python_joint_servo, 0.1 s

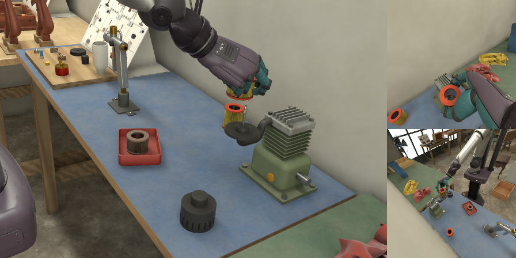R joints -50 16 -64 120 34 3 37, 563 -72 224, 56 30 -78, 47 -88 -1, 46, tips 15 14 124, 23 75 126, 6 76 126, -10 43 56, -22 42 51. Torso joints 646. Camera 11 -554 507, 59 65 -48, 77 -63 8
arm.servo_j([-0.877, 0.278, -1.118, 2.086, 0.594, 0.058, 0.640])
arm.gripper.move(0.046)
arm.move_thumb(0.015, 0.014, 0.124)
arm.move_index(0.023, 0.075, 0.126)
arm.move_middle(0.006, 0.076, 0.126)
arm.move_ring(-0.010, 0.043, 0.056)
arm.move_little(-0.022, 0.042, 0.051)
torso.move(0.646)

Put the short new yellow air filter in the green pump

arm.servo_j([-0.540, 0.274, -0.790, 2.122, 0.591, -0.061, 0.623])
arm.gripper.move(0.031)
arm.move_thumb(0.017, 0.033, 0.121)
arm.move_index(0.023, 0.067, 0.124)
arm.move_middle(0.006, 0.065, 0.123)
